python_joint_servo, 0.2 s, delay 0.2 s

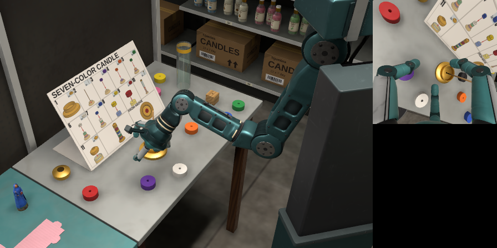R joints -58 10 101 27 -81 83, 323 413 126, 48 33 -82, 77 -60 21, 72, tips 0 -44 153, 38 22 152, -38 22 152. Torso joints 812. Base. Camera -740 526 1114, 74 -18 -64, -22 -98 1
arm.servo_j([-1.005, 0.173, 1.770, 0.473, -1.408, 1.453])
arm.gripper.move(0.072)
arm.move_thumb(0.000, -0.044, 0.153)
arm.move_index(0.038, 0.022, 0.152)
arm.move_middle(-0.038, 0.022, 0.152)
torso.move(0.812)
base.move(0.000, 0.000, 0.000)

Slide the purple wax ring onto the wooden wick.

arm.servo_j([-1.043, 0.064, 1.663, 0.573, -1.227, 1.164])
arm.move_index(0.039, 0.022, 0.152)
